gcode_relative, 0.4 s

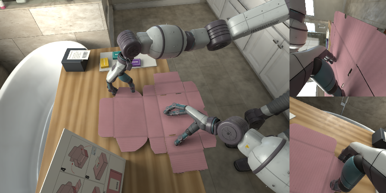R 936 -144 38, -29 17 -94, 93 -17 -31, 61, tips 22 17 153, 30 99 155, 6 98 155. L 738 69 16, 77 1 -64, -5 100 -5, 119, tips 18 15 151, 26 -128 154, 6 -130 154. Base. Camera 898 404 723, -7 -59 -81, -99 14 -2

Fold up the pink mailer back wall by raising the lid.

T1 G91 G1 X2.0 Y-0.4 Z0.0 A0.0 B0.0 C0.0 S60.3
T2 G91 G1 X3.1 Y0.3 Z0.0
T2 M100 (thumb) 3.1 -1.2 0.3
T2 M100 (index) 3.3 -1.5 -0.2
